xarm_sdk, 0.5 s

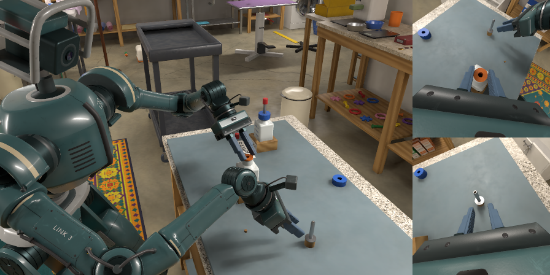R 640 -9 90, 64 24 -73, 35 -94 0, 30. L 491 181 159, 57 -41 -72, -60 -80 -2, 30. Base. Camera 601 -647 703, -23 83 -50, 97 25 -3
right.set_servo_cartesian([639.8, -9.0, 90.4, 179.6, -43.1, 20.8])
right.set_gripper_position(235)
left.set_servo_cartesian([490.8, 180.8, 159.4, -178.7, -44.2, -37.6])
left.set_gripper_position(235)
base.move(0.0, 0.0, 0.0)

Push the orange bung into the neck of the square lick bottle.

right.set_servo_cartesian([641.8, -8.3, 88.6, 179.6, -42.9, 20.8])
left.set_servo_cartesian([490.7, 181.3, 156.5, -179.9, -41.1, -36.7])
left.set_gripper_position(143)
base.move(0.1, 0.0, 0.0)
